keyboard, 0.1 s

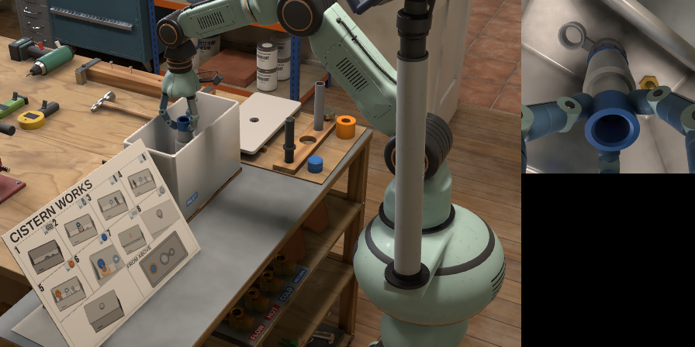R -196 956 1688, 1 100 -1, -41 -1 -91, 28, tips 0 -20 145, 21 12 146, -18 12 145. Base. Camera 1162, 0 55 84, 100 1 0

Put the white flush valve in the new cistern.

> f2 x2
